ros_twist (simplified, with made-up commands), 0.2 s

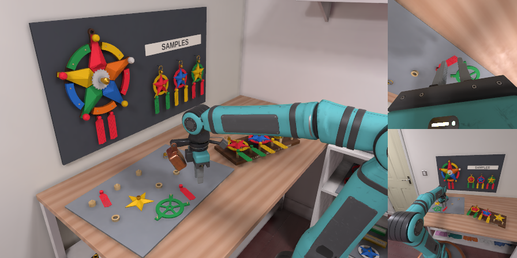R 414 -84 94, 0 -1 -100, -60 80 -1, 26. Camera 85 719 708, 36 -82 -44, -92 -39 -1

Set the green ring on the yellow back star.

twist: {linear: {x: 0.053, y: 0.158, z: -0.095}, angular: {x: -0.03, y: -0.02, z: 0.18}}
gripper: {position: 0.026}
